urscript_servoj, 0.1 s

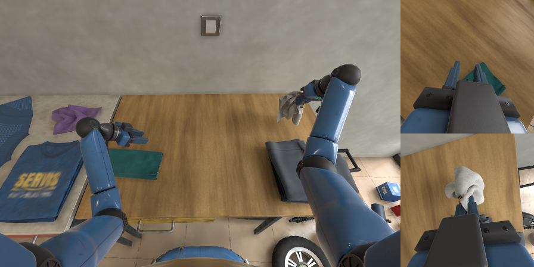R joints 25 46 78 16 -100 -19, 702 -439 1003, 47 9 -88, 3 -100 -8, 8. L joints 21 19 100 42 -103 -61, 583 254 900, 38 -55 -74, -82 -57 0, 35. Torso joints 613. Base. Head 0 52. Camera 106 0 1532, 62 0 -78, 0 -100 0
servoj([0.4395, 0.8062, 1.3563, 0.2879, -1.7372, -0.3361]) # right
rq_move(232) # right
servoj([0.3707, 0.3276, 1.7453, 0.7363, -1.7927, -1.0664]) # left
rq_move(161) # left
set_torso([0.613])
set_base([0.000, 0.000, 0.0000])
set_head([-0.0010, 0.9023])

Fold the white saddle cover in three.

servoj([0.4424, 0.8325, 1.3877, 0.3536, -1.7634, -0.3686]) # right
rq_move(239) # right
set_head([-0.0030, 0.9028])
